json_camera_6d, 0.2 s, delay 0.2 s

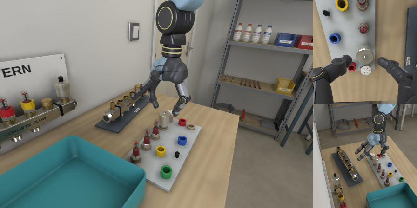R 33 8 591, -7 89 46, -83 -31 47, 57, tips 0 -41 176, 30 122 160, 0 39 178, -30 125 156. Camera 378, 7 -89 -45
{"arm": {"position": [0.033, 0.008, 0.591], "rotation": [-0.554, 0.349, -0.756, -0.830, -0.307, 0.466], "gripper": 0.057, "thumb": [0.000, -0.041, 0.176], "index": [0.030, 0.122, 0.160], "middle": [0.000, 0.039, 0.178], "ring": [-0.030, 0.125, 0.156]}}

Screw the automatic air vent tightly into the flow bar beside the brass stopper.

{"arm": {"position": [0.032, 0.023, 0.599], "rotation": [-0.558, 0.347, -0.754, -0.827, -0.308, 0.471], "gripper": 0.058, "thumb": [0.000, -0.042, 0.176], "index": [0.030, 0.125, 0.156], "middle": [0.000, 0.039, 0.178], "ring": [-0.030, 0.126, 0.156]}}
